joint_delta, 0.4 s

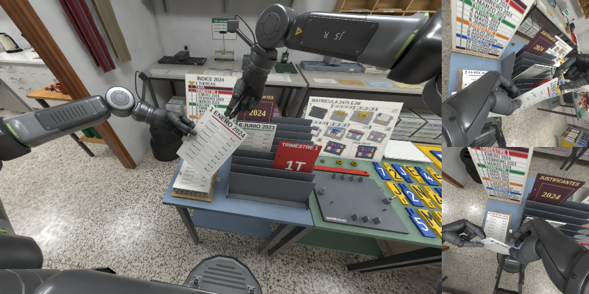R joints 120 15 -105 75 -54 76 -100, 463 43 356, -51 48 -71, 76 -15 -64, 6, tips 14 35 124, 24 55 125, 5 56 125, -11 43 56, -22 42 51. L joints 96 66 -96 105 134 -48 54, 435 151 291, -36 -89 -29, -82 15 55, 0, tips 15 -38 124, 23 -51 125, 7 -52 124, -10 -40 60, -21 -40 54. Torso joints 376. Base. Head 8 45. Camera 74 14 600, 70 10 -71, 14 -99 0

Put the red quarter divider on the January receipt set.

R506510504473496529467508t501496500i500506500m501505500r500498508l501498505 L459530485499509498512500t502484494i498508497m499506497r500499497l500499498 B500500500
